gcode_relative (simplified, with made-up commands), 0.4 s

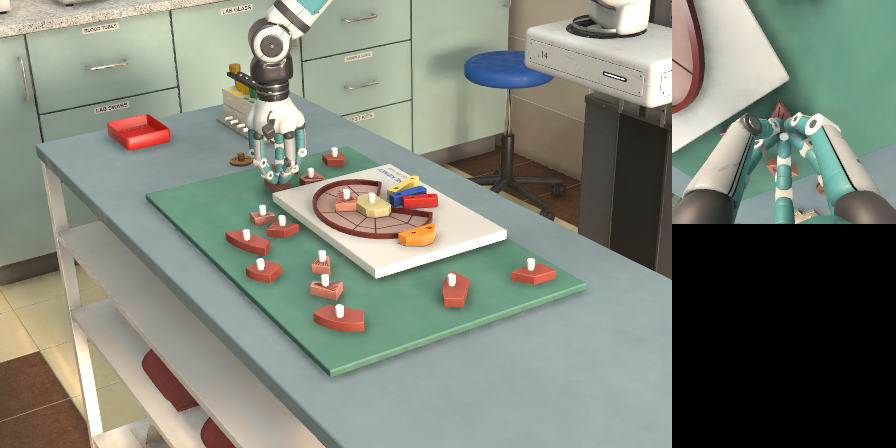R 645 -227 883, 0 0 -100, 4 -100 0, 12, tips 0 -14 147, 14 -4 146, 8 11 147, -9 12 146, -13 -4 147. Base. Camera 1436 1347 1586, -45 -79 -42, -86 52 -4

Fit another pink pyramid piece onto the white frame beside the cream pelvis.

G91 G1 X-0.3 Y0.5 Z-1.5 A0.0 B0.0 C0.0 S0.0
M100 (thumb) 0.0 1.4 -3.2
M100 (index) -4.0 0.7 -4.3
M100 (middle) -3.0 -4.7 -4.0
M100 (ring) 2.6 -3.4 -4.4
M100 (little) 5.5 2.4 -4.0
